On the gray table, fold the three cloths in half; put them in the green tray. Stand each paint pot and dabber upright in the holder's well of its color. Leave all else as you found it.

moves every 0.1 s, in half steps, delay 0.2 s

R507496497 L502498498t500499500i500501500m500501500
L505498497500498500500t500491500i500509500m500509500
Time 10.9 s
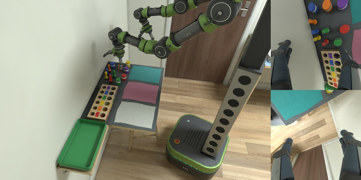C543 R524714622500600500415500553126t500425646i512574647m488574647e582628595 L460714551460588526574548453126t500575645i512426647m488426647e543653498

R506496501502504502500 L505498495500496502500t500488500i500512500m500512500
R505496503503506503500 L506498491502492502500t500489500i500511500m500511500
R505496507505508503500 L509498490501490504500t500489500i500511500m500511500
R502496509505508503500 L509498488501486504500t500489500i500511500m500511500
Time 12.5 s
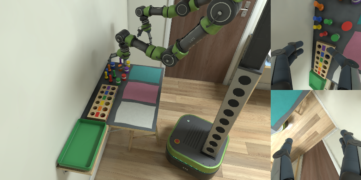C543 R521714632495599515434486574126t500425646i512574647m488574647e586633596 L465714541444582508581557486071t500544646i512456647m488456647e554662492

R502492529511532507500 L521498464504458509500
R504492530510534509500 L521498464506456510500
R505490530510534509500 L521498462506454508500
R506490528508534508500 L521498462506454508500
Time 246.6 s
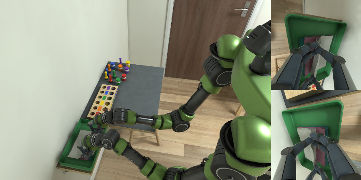C543 R441748423458590508589543483000t500483643i512494644m488495644e564727426 L433747388458590508411457518000t500508644i512497647m488499647e545727339

hold
R506500499 L507500497
R511500498 L511502498
R515502497 L515502497
R517502496 L517502498
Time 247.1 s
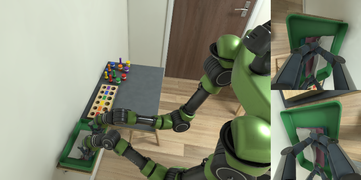C543 R442749423459591508589542483000t500483643i512494644m488495644e564728426 L433748388458590508411457518000t500508644i512497647m488499647e545727339

R517502496 L517502496
R515502497 L515504497
L511502498
R506500499
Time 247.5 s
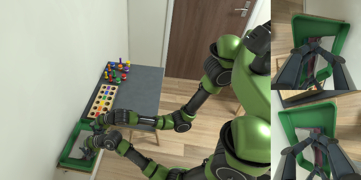C543 R444749423458591508589542483000t500483643i512494644m488495644e566728426 L436748388458590508411457517000t500508644i512497647m488499647e547728338

hold
hold
hold
hold
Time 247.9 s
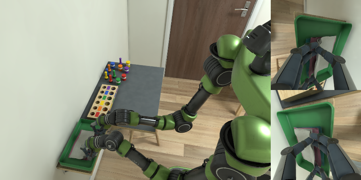C543 R445749423459591508589542483000t500483643i512494644m488495644e567729426 L436749387458590508411457518000t500508644i512497647m488499647e548728338

R502496500i500484490 L502496498m500522486
R500492500t500516494i500494495m500493495 L502494498t500482489i500515491m500513491
R500488500t500504500i500512501m500511501 L502490498t500500498i500496498m500494498
R500484500t500496503i500518502m500524503 L504488499t500513501i500485499m500485499
R500482500t500493503i500525503m500524502 L504486499t500516502i500482500m500482500
R500480500t500491503i500522503m500521502 L504484499t500516503i500482501m500482502
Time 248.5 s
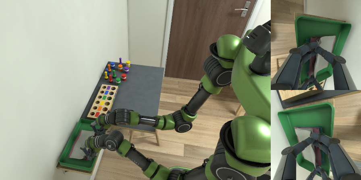C543 R445748423459591508589542483000t500486643i512499644m488500644e567729426 L437748387458590508411457518000t500508643i512495646m488496646e548728338

R502480498t500496501i500513501m500509500 L506482499t500507501i500491501m500490501
R504478499i500504500m500503500 L506478499t500501500i500497500m500496501
R507476497 L508476500i500501500
R509472498 L511474498
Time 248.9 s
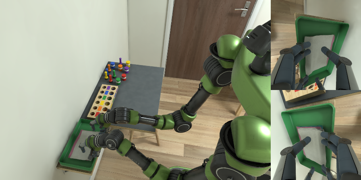C543 R445745423459591508589542483027t500478646i512522646m488521646e566728426 L437745387458590508411457518028t500523646i512478647m488479646e547728338

R511470496 L515470497
R515468497 L517468496
R520462501 L522464493
R528460504498500498500 L527462490501500504500
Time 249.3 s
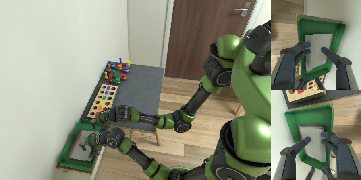C543 R446741422458591508589542483026t500478646i512521646m488521646e566728426 L439741387458590508411457518026t500522645i512479646m488479647e548728338

R533456508 L532458487501500506500
R535456508499500496500 L535458483503500507500
R535458508 L533460483501500506500
R531462507501500496500 L530464484501500506500
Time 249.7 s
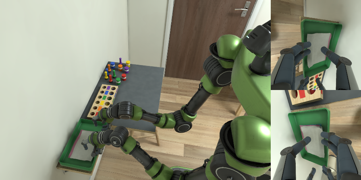C543 R450735423459591508589542482026t500478646i512521646m488521646e566728426 L443735385456589509412455517026t500522645i512479646m488479647e550729337

R525470506 L523472489501500506500
R519476504 L518478492
R514484503498500498500 L512486494
hold
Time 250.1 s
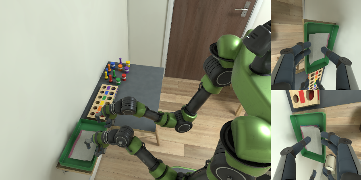C543 R455729424461592508590540483026t500478646i512521646m488521646e567729426 L447729383453588509414452517026t500522645i512479646m488479647e554730335

hold
hold
hold
R508494508500504500500t500491500i500509500m500508500 L507496497500500502500t500508500i500491500m500491500
R514492518498506498500t500486500i500514500m500514500 L513494495501500504500t500517500i500483500m500483500
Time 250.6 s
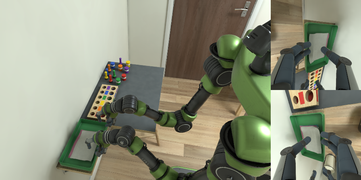C543 R456728424462592507590539482026t500478646i512521646m488521646e567729426 L448728383452587509414452517026t500522645i512479646m488479647e554730335

R525486532495510495500t500487500 L525492491501500506500
R533482544494514492500 L532492487502500509500
R542476559492520490500 L541488483502500511500
R549474573492524488500 L550488481504500511500
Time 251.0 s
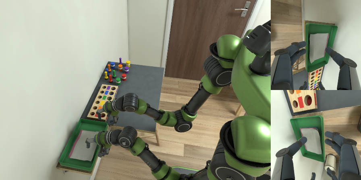C543 R459726429464593507590537477052t500465646i512534647m488534646e567729427 L451727381450586510416449517057t500538645i512464647m488464647e557731333

R555472584491526488500i500501500 L554486478503500513500
R557474591489526485500 L557486476503500515500
R558476595489526485500 L559486475503500515500
R558480597489528485500 L559486476503500515500
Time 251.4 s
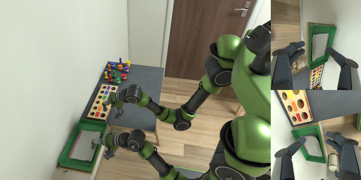C543 R468722442471596506588529463054t500464646i512535646m488535646e566728430 L459725378444582511419443516060t500539645i512462646m488462647e566733327

R555484599491530488500 L559486476503500515500
R555488601491532488500 L557486476503500515500
R555492601492534488500 L554488478503500513500
R555494603494536488500 L550488481501500513500
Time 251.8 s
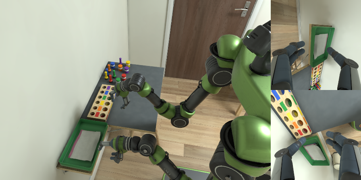C543 R476720456478597504584521449054t500464646i512535646m488535646e565728434 L467724375438577512424437515060t500539645i512462646m488462647e575734322

R553496602494536488500 L541490483502500511500
R551496602496534489500 L534492485502500509500
R550496604496534489500 L527494488501500506500
R550496604496534491500 L523494491501500506500
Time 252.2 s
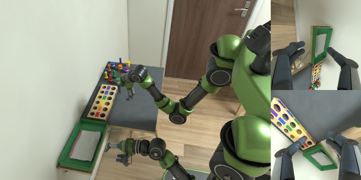C543 R486719474486599504572513431054t500464646i512535646m488535646e564727441 L475721371432572514429431514060t500539645i512462646m488462647e585733313

R550496604496534491500 L514496493
R548496603496534491500
R545496600496532491500
R542498596496530491500
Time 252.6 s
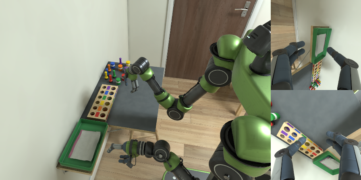C543 R493719489491600503560508420054t500464646i512535646m488535646e563726446 L477721370431571514431429514060t500539645i512462646m488462647e588732311

R538496587496526491500
R534498575497522493500
R528498564497520493500
R524498555499516496500
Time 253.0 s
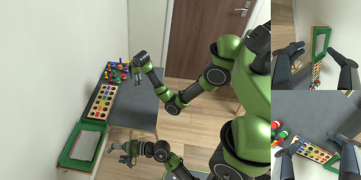C543 R500718506497600501545502411054t500464646i512535646m488535646e561723455 L477721370430571514431429514060t500539645i512462646m488462647e588732310

R519496543499514496500
R515498534500510498500
R512498521
hold
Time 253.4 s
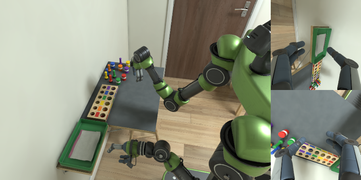C543 R503718515499600500537500407054t500464646i512535646m488535646e560721459 L478721370431571514431429514060t500539645i512462646m488462647e588732310

hold
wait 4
R501498496 L503500497
hold
hold
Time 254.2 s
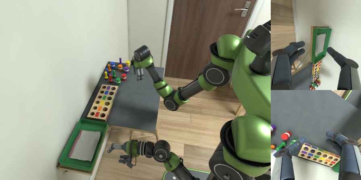C543 R504718516499600500536500407054t500464646i512535646m488535646e560721459 L478721370431571514431429514060t500539645i512462646m488462647e588732310

hold
hold
B499498502
B496491509
R502498498 B493481518
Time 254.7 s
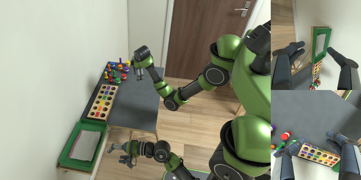C543 R504718516499600500536500407054t500464646i512535646m488535646e560721459 L478721370431571514431429514060t500539645i512462646m488462647e589732310

B489470528
B485461536
R505500505498500500500 B482453543
R503500503 B481446549
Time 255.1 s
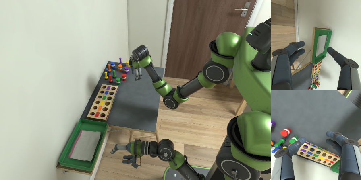C543 R499718517500600500543501410054t500464646i512535646m488535646e560721466 L485721370430571508430429508060t500539645i512462646m488462647e600732320

B480441555
B479438558
B478436559
B478436559
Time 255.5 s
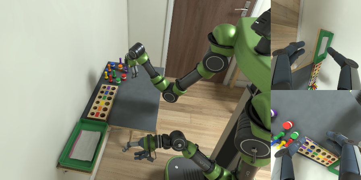C543 R492718521500600500555500417054t500464646i512535646m488535646e559721477 L497721373429571499429429499060t500539645i512462646m488462647e616732336

R502498500 B479439558
B480443554
B481448549
B483454543
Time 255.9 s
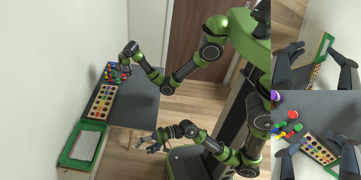C543 R481718525500600500569500427054t500464646i512535646m488535646e555721492 L512721380430570486431429487060t500539645i512462646m488462647e636732364

B486462535
B490472526
B493482517
hold
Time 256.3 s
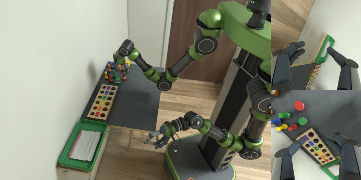C543 R473718526500600499577500437054t500464646i512535646m488535646e549721505 L522721387433570477433429478060t500539645i512462646m488462647e648732389

hold
hold
hold
hold
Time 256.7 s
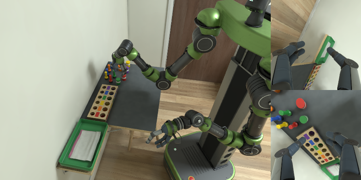C543 R472718525500600500578500438054t500464646i512535646m488535646e549721506 L523721386433571477433429477060t500539645i512462646m488462647e649732392

hold
hold
hold
hold
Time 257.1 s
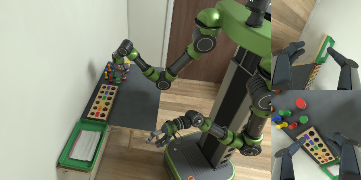C543 R472718526500600500578500438054t500464646i512535646m488535646e549721506 L523721387433571477433429477060t500539645i512462646m488462647e649732391

R501500504500502500500t500502500i500499500m500499500
R499504514500504500500t500509498i500494499m500494499
R495512523500506500500t500504499i500497500m500497500
R492516533500508500500t500510498i500492499m500492499
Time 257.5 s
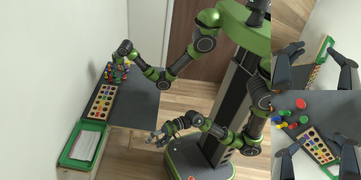C543 R472718526500600500578500437053t500465646i512535646m488535646e549721506 L523721386433571477433429477060t500539645i512462646m488462647e649732391

R491524541500510500500t500496501i500501501m500501501
R489528547502512500500t500496501
R489536549502514500500
R488542551502516502500i500502500
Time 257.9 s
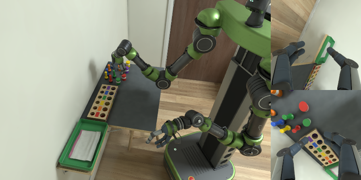C543 R470722533500600500574499433045t500469645i512531647m488531646e549721508 L523721387433571477433429477060t500539645i512462646m488462647e649732391

R489546547500518502500
R491552541500520502500
R493556529502518500500
R496560518502516500500
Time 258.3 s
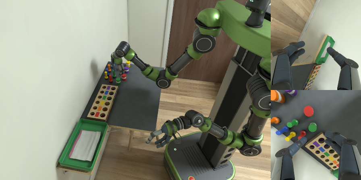C543 R468729540500600500569500427049t500466645i512533647m488532647e550721510 L523721387433571477433429477060t500539645i512462646m488462647e649732391

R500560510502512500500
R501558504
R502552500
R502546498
